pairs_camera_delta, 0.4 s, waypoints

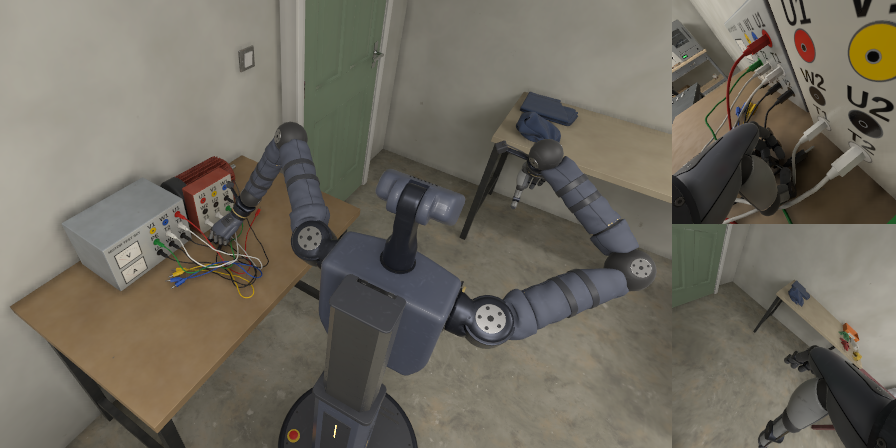R 521 -87 1189, -7 73 68, 49 -57 66, 96, tips 15 -12 123, 21 106 124, 4 106 125, -13 107 122, -28 104 102. L -415 58 1518, -21 61 77, 73 -42 53, 6, tips 18 -32 106, 18 -62 108, 6 -44 74, -10 -41 66, -21 -39 59. Base. Camera 1107, 7 -73 -68

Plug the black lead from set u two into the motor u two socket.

R: position x=-1 y=+0 z=+0 thumb thumb_x=+0 thumb_y=+0 thumb_z=+0 | L: position x=-2 y=+7 z=+8 rotation rx=+0.1 ry=-1.2 rz=-1.2 grip=-1 thumb thumb_x=-1 thumb_y=+0 thumb_z=+0 index index_x=+0 index_y=-1 index_z=+0 middle middle_x=+0 middle_y=+0 middle_z=+0 ring ring_x=+0 ring_y=+0 ring_z=+0 little little_x=+0 little_y=+0 little_z=-1 | base forward=+0 left=+0 turn_left=+0.0
